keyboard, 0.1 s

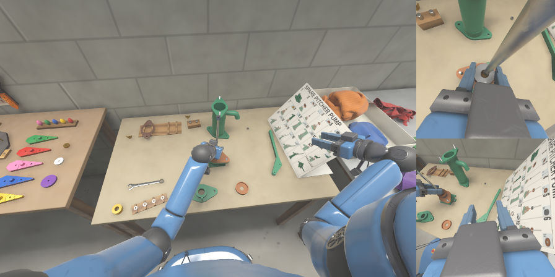R 441 516 419, -45 50 74, 85 0 52, 48. L 41 676 491, 29 71 65, 92 0 -40, 44. Base. Camera 786, 0 78 63, 100 0 0

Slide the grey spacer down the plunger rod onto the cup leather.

L> d1 f3 w1 x6
